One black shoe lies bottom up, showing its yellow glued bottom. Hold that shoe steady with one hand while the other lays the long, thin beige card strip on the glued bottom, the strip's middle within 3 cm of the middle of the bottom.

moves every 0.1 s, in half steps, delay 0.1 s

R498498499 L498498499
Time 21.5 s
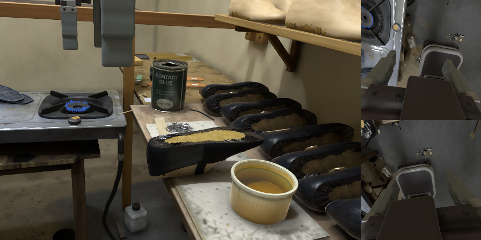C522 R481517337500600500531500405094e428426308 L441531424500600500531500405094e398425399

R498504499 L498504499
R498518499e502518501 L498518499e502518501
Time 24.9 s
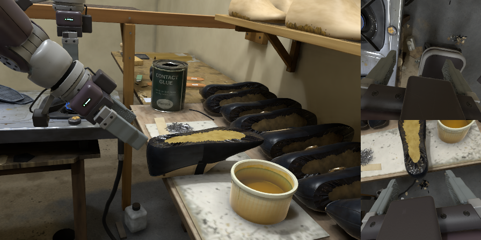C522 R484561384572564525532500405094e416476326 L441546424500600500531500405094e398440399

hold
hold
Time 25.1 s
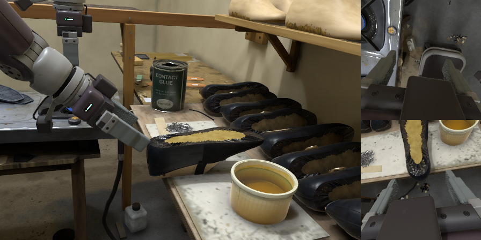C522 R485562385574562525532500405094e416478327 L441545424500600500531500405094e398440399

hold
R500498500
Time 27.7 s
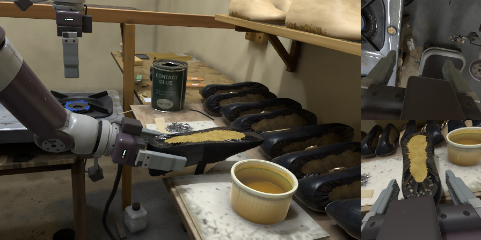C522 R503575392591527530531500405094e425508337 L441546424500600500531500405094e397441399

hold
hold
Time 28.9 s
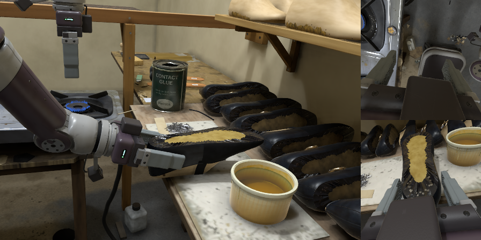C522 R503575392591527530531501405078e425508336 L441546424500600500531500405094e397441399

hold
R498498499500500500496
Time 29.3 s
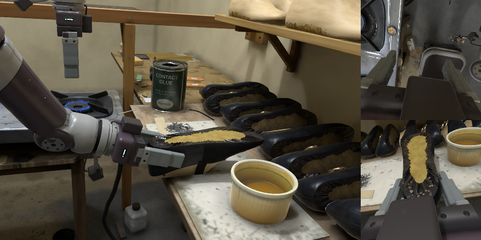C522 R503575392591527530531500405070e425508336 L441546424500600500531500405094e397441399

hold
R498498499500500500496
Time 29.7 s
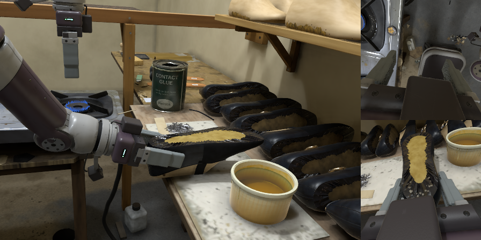C522 R503575392591528530531500405068e425507336 L441546424500600500531500405094e397441399

hold
hold
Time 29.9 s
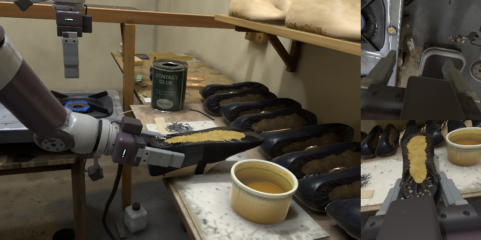C522 R503575392591528530531500405068e425507336 L441546424500600500531500405094e397441399

L507500503502494497497
L515502510504488495495
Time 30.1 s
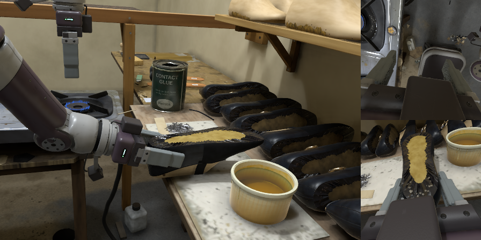C522 R503575392591528530531500405068e425507336 L441546425500600500531500405094e397441399

L521504512505484497500
L523504513507482495497
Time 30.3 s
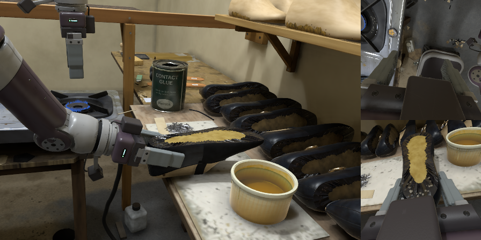C522 R503575392591528530531500405068e425507336 L444546426502600502538501407089e399442400

L526506516508480493500
L529508518508478493500
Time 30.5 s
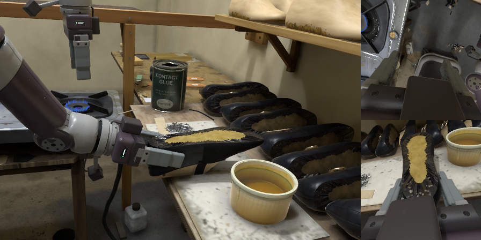C522 R503575392591528530531500405068e425507336 L447547428504600505545503411086e400443400

L531510519508478493500
L532510521509476492495
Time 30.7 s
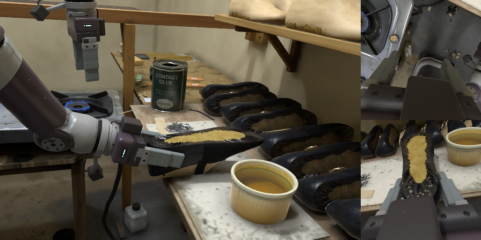C522 R503575392591528530531500405068e425507336 L449548430505600507550504414086e401443401

L532508521509474492500
L535508523510474490497
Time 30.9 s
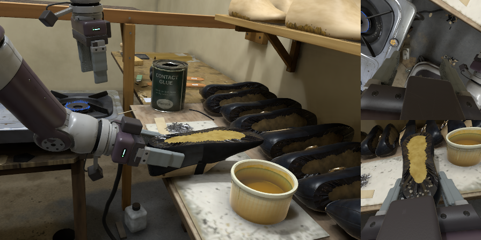C522 R503575392591528530531500405068e425507336 L453550432507599511558505419081e404445401

L535510523510472490500
L536510526510472490500
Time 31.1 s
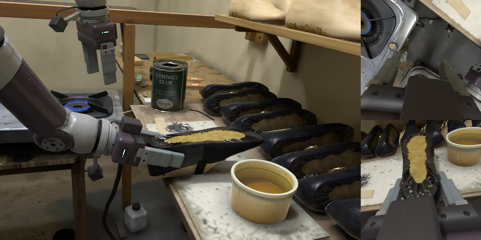C522 R503575392591528530531500405068e425507336 L457551435508599515566506425078e406447402

L537512527510472490500
L538514526512472492495
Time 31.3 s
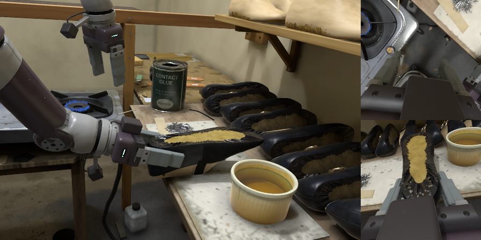C522 R503575392591528530531500405068e425507336 L461552438510598519574506433078e409449403

L538516526512470492500
L538516526512470492497
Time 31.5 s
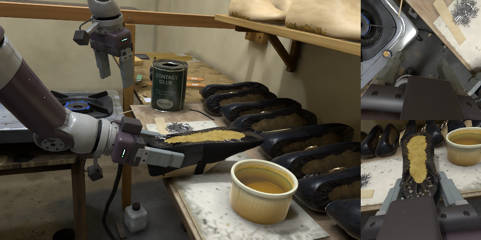C522 R503575392591528530531500405068e424507336 L466555441510596525583506444073e413453404

L538518526511470493500
L537520527511470493500
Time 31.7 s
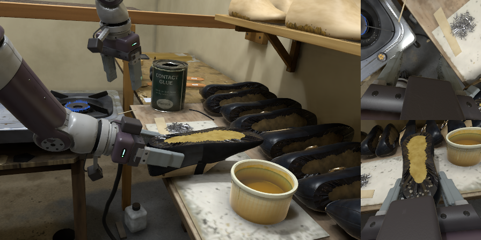C522 R503575392591528530531500405068e424507336 L469556444509595529587506451070e415455404

L536520529512470492500
L536520529512472492495
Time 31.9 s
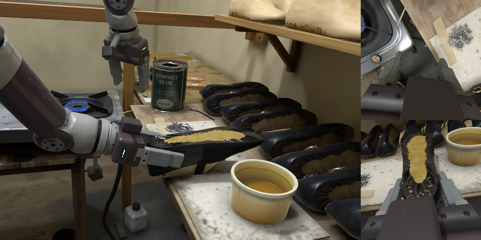C522 R503575392591528530531500405068e424507336 L474559448508594534593505465070e421461405

L534522527511472493500
L530526527511472493500
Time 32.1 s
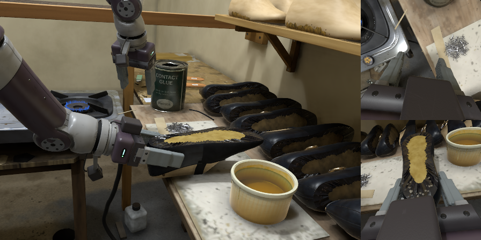C522 R503575392591528530531500405068e424507336 L477561450507593537596504472065e422463406

L528526525511474493500
L530526524509476495495
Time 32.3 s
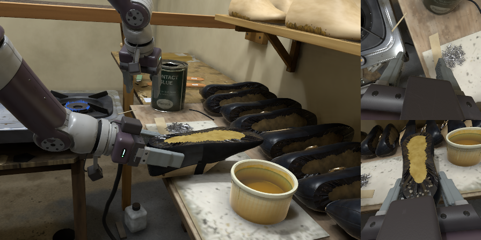C522 R503575392591528530531500405068e424507336 L480564453504591541598503482065e426469407

L527526524510476497500
L525528523510476497497
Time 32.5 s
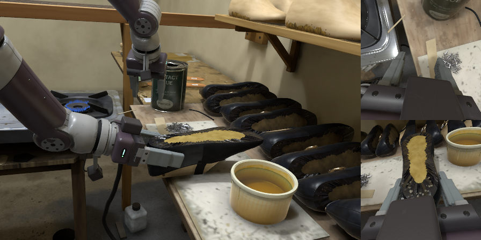C522 R503575392591528530531500405068e424507336 L484567455502590544600502492060e429474407

L522528520508480496500
L522528517508482496500
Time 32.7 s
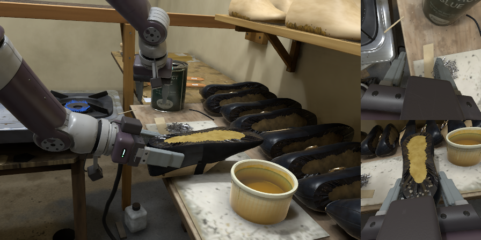C522 R503575392591528530531500405068e424507336 L486570458498589546600502500057e433480408

L519526518507484498500
L514524514506486499500
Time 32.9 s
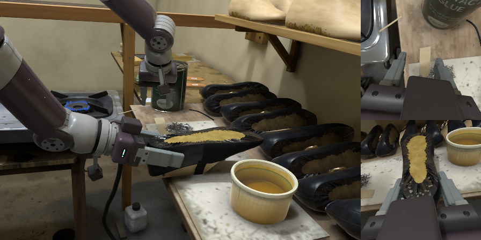C522 R503575392591528530531500405068e424507336 L489574460495587549600501509057e436490409

L508514509504492498500
L502504501501498498503
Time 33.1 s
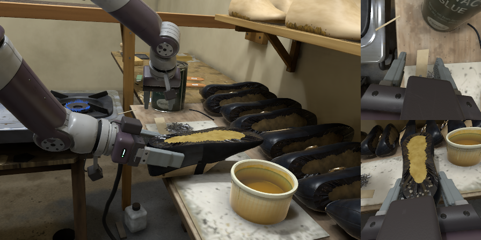C522 R503575392591528530531500405068e424507336 L490576461493587549599501512057e437493409

hold
L498496499500500500494
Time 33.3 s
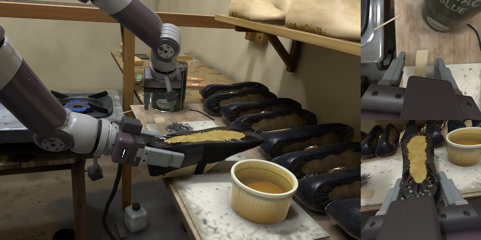C522 R503575392591528530531500405068e424507336 L490577462494587549599500512060e437494410

hold
hold
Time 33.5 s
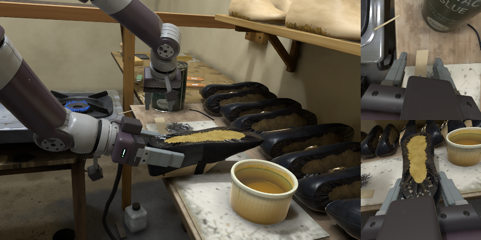C522 R503575392591528530531500405068e424507336 L490576462494587549599500513054e437494410

L498498499
hold
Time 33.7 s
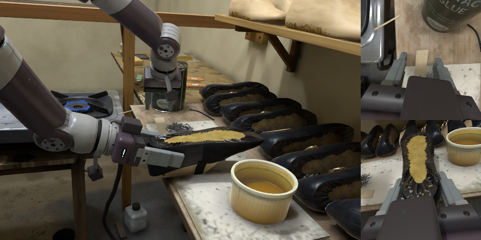C522 R503575392591528530531500405068e424507336 L490576462494587549599500513054e437494410

hold
hold
